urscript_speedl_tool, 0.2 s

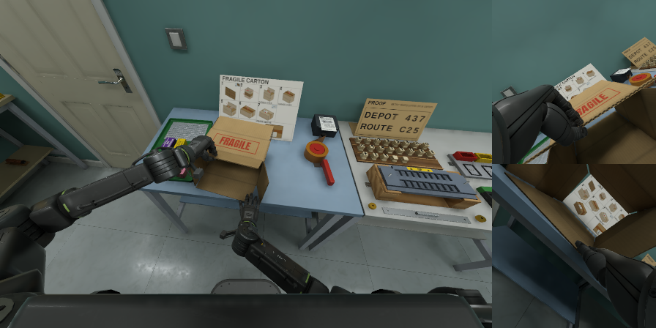R 6 710 278, 4 97 23, 14 -23 96, 25, tips 47 87 62, 22 121 81, 5 130 84, -16 119 84, -29 104 70. L -104 446 400, 36 86 36, -28 47 -84, 1, tips 14 -19 104, 17 -31 101, 4 -35 102, -11 -39 102, -23 -40 92. Base. Head 0 52. Camera 1530, 0 79 62, 100 0 0

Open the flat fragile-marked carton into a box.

speedl(in_tool([-0.040, -0.007, -0.002, -0.01, -0.04, 0.09]), a=5) # right
rq_move(224) # right
set_thumb([0.000, 0.000, 0.000]) # right
set_index([0.003, -0.006, 0.001]) # right
set_middle([-0.007, -0.003, 0.003]) # right
set_ring([-0.002, 0.008, -0.006]) # right
set_little([0.006, -0.004, 0.005]) # right
speedl(in_tool([-0.169, 0.053, 0.048, 0.00, 0.00, 0.00]), a=5) # left
rq_move(255) # left
set_thumb([0.000, 0.000, 0.000]) # left
set_index([0.001, -0.008, 0.006]) # left
set_middle([0.000, 0.000, 0.000]) # left
set_ring([0.000, 0.000, 0.000]) # left
set_little([0.000, 0.000, 0.000]) # left
set_base([0.000, 0.000, 0.00])
set_head([0.00, 0.00])
